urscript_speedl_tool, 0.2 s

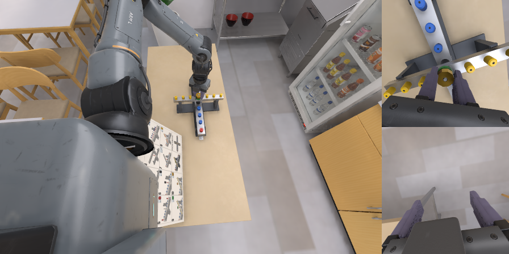R 377 727 -243, 21 98 2, 9 0 -100, 94. L 43 711 530, 0 100 0, 90 0 -44, 30. Base. Head 85 65. Camera 1691, 0 90 43, 100 0 0

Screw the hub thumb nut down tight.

speedl(in_tool([0.000, 0.000, 0.000, 0.00, 0.00, 0.00]), a=5) # right
rq_move(0) # right
speedl(in_tool([0.001, 0.003, 0.000, 0.03, 0.03, 2.02]), a=5) # left
rq_move(199) # left
set_base([0.000, 0.000, 0.00])
set_head([0.00, 0.00])
